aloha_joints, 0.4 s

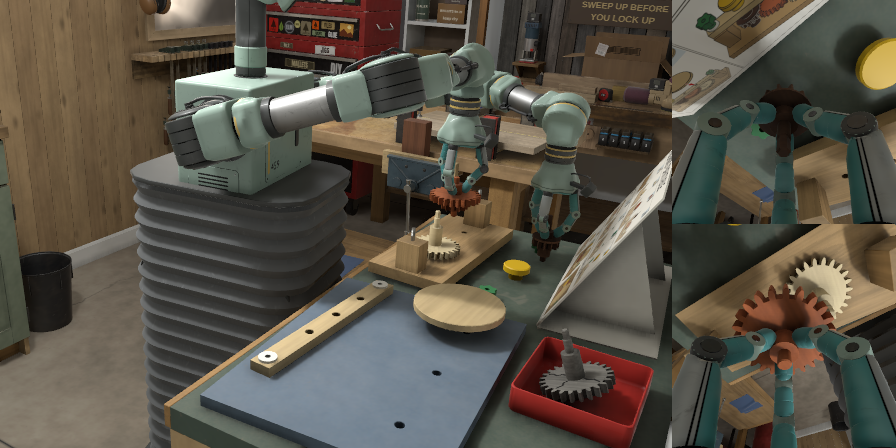R joints 110 -2 -93 83 -105 108 28, 449 98 161, 0 0 -100, -93 -36 0, 19, tips 0 -17 145, 15 9 146, -16 9 145. L joints 101 20 -107 60 -105 101 -96, 633 175 74, 0 0 -100, -20 -98 0, 19, tips 0 18 145, 16 -8 145, -16 -8 145. Torso joints 330. Base. Camera 732 -1208 565, -36 86 -35, 92 40 4
[1.768, 0.355, -1.874, 1.040, -1.840, 1.760, -1.677, 0.14, 0.000, 0.018, 0.145, 0.016, -0.008, 0.145, -0.016, -0.008, 0.145, 1.915, -0.029, -1.630, 1.445, -1.828, 1.881, 0.493, 0.13, 0.000, -0.017, 0.145, 0.015, 0.009, 0.146, -0.016, 0.009, 0.145, 0.330, 0.000, 0.000, 0.000]

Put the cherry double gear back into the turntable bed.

[1.769, 0.355, -1.874, 1.042, -1.840, 1.760, -1.676, 0.03, -0.002, -0.004, 0.132, -0.002, 0.003, 0.134, 0.008, 0.012, 0.126, 1.807, -0.084, -1.664, 1.451, -1.884, 1.791, 0.589, 0.12, 0.000, 0.009, 0.129, -0.018, -0.011, 0.118, 0.018, -0.009, 0.118, 0.330, 0.000, 0.000, 0.000]
